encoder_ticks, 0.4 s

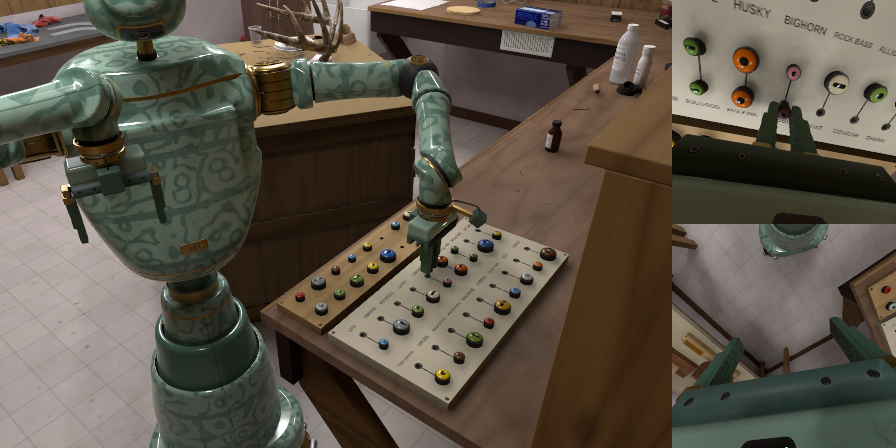R joints 116 38 -85 127 -105 116 -128, 324 -126 236, 0 0 -100, 0 100 0, 110. L joints 105 71 -116 103 -115 86 30, 430 409 31, 0 -1 -100, 40 -91 1, 16. Torso joints 378. Base. Camera 1139 -138 699, -76 36 -54, 45 89 -3
3362,2485,1082,3492,853,3364,586,110,3239,2853,726,3216,736,3028,2388,16,378,0,0,2048

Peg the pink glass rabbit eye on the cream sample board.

3363,2485,1082,3492,853,3364,587,110,3227,2851,726,3213,736,3015,2394,0,378,0,0,2048
